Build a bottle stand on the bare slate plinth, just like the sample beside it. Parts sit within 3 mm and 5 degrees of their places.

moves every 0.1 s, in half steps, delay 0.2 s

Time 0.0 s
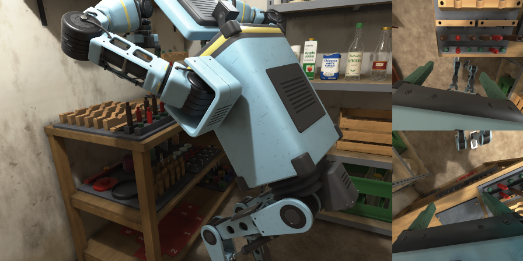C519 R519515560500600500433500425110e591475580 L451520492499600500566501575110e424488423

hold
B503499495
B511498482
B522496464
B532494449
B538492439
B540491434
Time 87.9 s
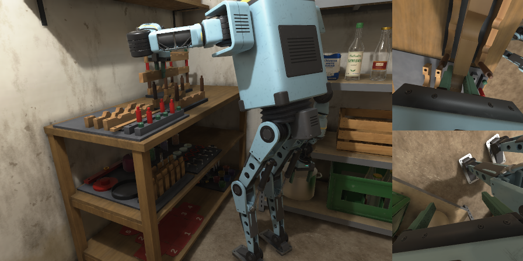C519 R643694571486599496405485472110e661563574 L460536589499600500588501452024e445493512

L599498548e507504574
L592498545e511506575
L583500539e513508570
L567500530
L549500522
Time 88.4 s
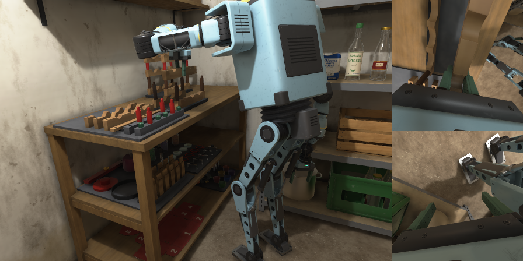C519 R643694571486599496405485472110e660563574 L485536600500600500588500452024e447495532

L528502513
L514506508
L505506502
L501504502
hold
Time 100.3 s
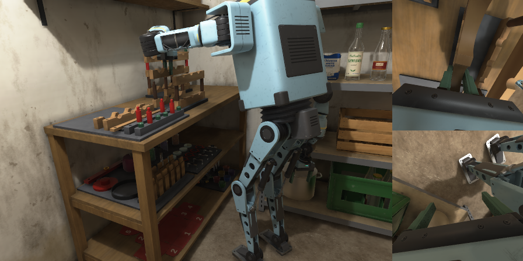C519 R643694571486599496405485472110e660563574 L459537620499600501588501452024e451494543

hold
hold
hold
L500504500
L500508500
L500510500498498501500
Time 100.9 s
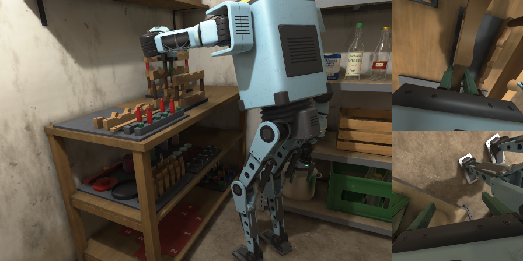C519 R643694571486599496405485472110e660563574 L459538620499600501588501452024e451494543

L500506500
L501506502500500500500
L501506502
L500504500
L502504499
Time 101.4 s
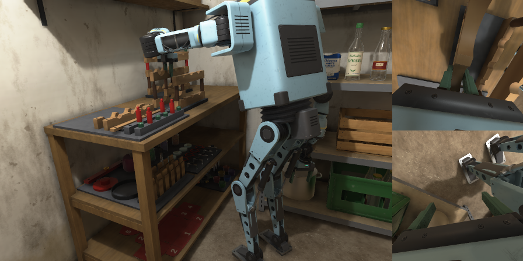C519 R643694571486599496405485472110e660563574 L459540620499600501588501452024e451495543

L502504499
L500506500e499496498
L500506500
L500506500
L500510500
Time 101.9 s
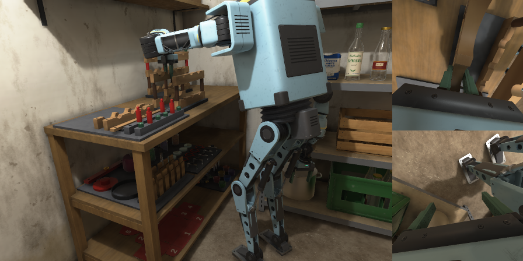C519 R643694571486599496405485472110e660563574 L459541620499600500588501452024e451495543

L500510500
L500508500
L500506500
hold
hold
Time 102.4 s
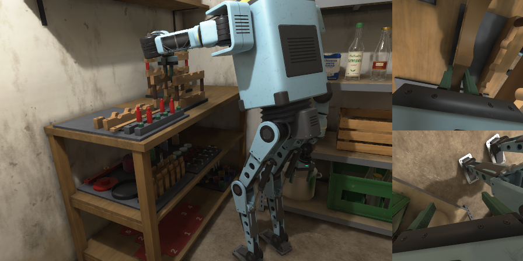C519 R643694571486599496405485472110e660563574 L459544620499600500588501452024e451496543

L500502500500500500517
hold
hold
hold
L500498500
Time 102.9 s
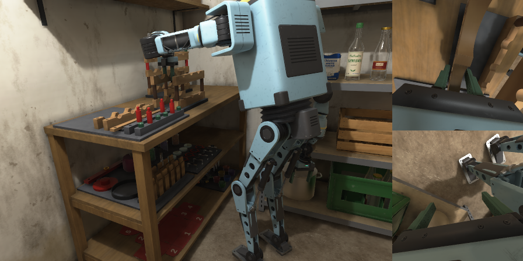C519 R643694571486599496405485472110e660563574 L459544620499600500588501452041e451496543

L499492498
L499482498
L500462500
L501444502
L500444500
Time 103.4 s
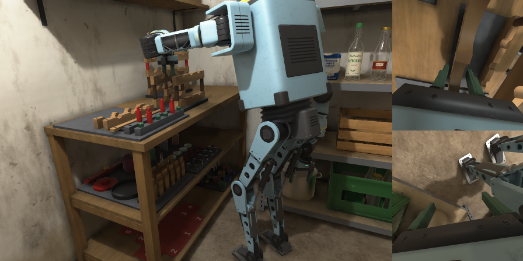C519 R643694571486599496405485472110e660563574 L459539620499600500588501452041e451494543

L501458497
L501478491
L499492479
L499500451
L498500426
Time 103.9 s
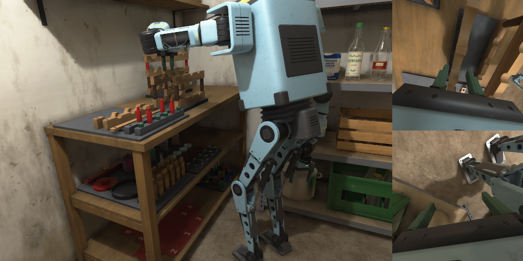C519 R643694571486599496405485472110e660563574 L459531618499600500588501452041e450491542

L496500405e478496408
L497500396
L498500392
L500502391
L498500392
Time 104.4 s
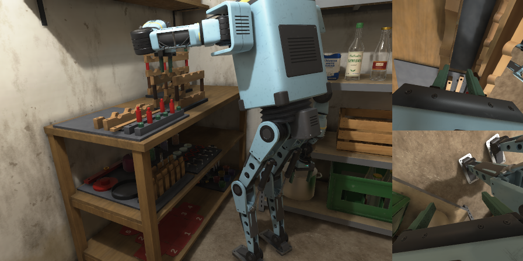C519 R643694571486599496405485472110e660563574 L459531593499600501588501452041e445491518

L498500392
L498500392
L500500391
L498504392
L498510394
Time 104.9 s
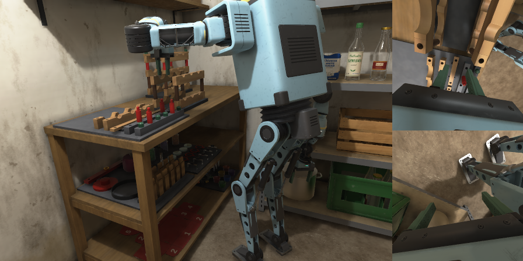C519 R643694571486599496405485472110e660563574 L458531564500600501588501452041e449487487

L498526404
L499544417
L498560439e542486441
L497568458e528494462
L497564475
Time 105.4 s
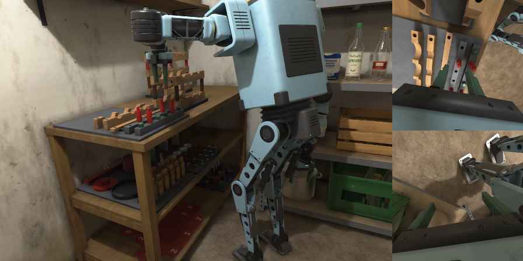C519 R643694571486599496405485472110e660563574 L458542539500600501588500452041e462481462

L498550488
L500534496
L500518500
L501508502
hold
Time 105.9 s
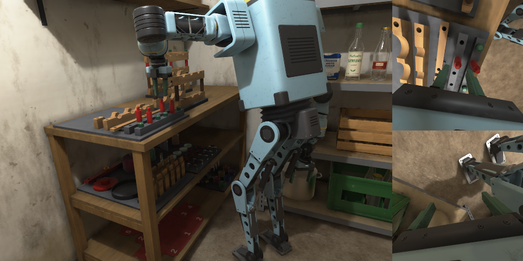C519 R643694571486599496405485472110e661563574 L458552537500600501588500452041e464480461

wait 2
L500502500
L498508501
L498520501
L498532501
L500540500
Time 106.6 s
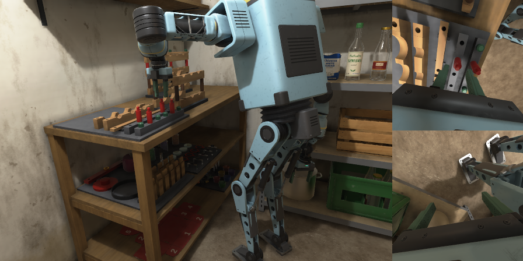C519 R643694571486599496405485472110e661563574 L457553537500600501588500452041e463481461

L500544500
L500542500
L500534500
L500522500
L500512500
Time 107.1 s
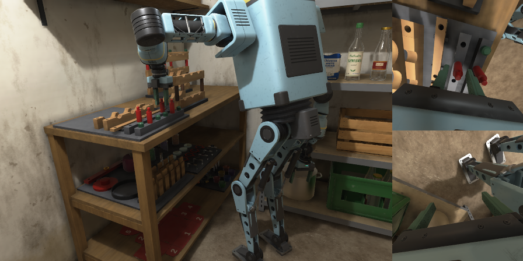C519 R643694571486599496405485472110e661563574 L457564537500600501588500452041e461482464

hold
hold
L500500500498500501460
hold
L500502500
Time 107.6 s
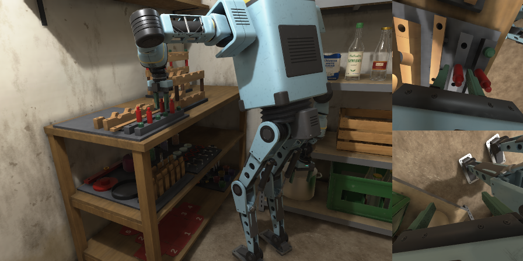C519 R643694571486599496405485472110e661563574 L457566537500600500588500452034e461483465

hold
hold
hold
L500494500
L500484500
L501460502
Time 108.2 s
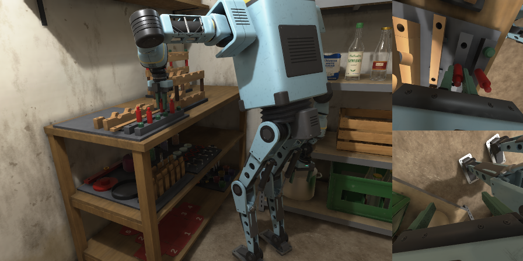C519 R643694571486599496405485472110e661563574 L458566537500600500588500452021e461483465

L501436508
L505418524
L507414542
L510416560
L512422572501500497500
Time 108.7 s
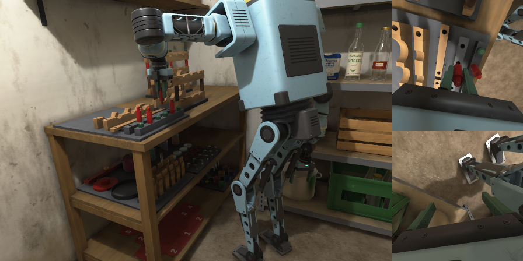C519 R643694571486599496405485472110e661563574 L458547543499600500588500452021e460482465

L513426579
L513428581e457514589
L514432582e460506598
L515438586
L516452592
